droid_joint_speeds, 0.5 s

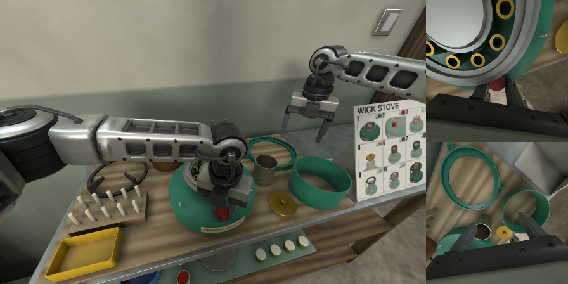R joints 107 55 -101 79 -81 94 -120, 502 -356 183, 0 0 -100, -59 -81 0, 90. L joints 92 1 -97 95 -89 83 -118, 351 -78 80, 0 0 -100, -51 -86 0, 35. Torso joints 383. Base. Camera 127 -15 453, 81 -14 -58, -17 -99 0

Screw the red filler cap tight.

[0.00, 0.00, 0.00, 0.00, 0.00, 0.00, 0.00, 0.18, 0.04, 0.00, 0.04, 0.01, 0.04, 0.04, 0.00, 0.65, 0.000, 0.000, 0.000, 0.000]
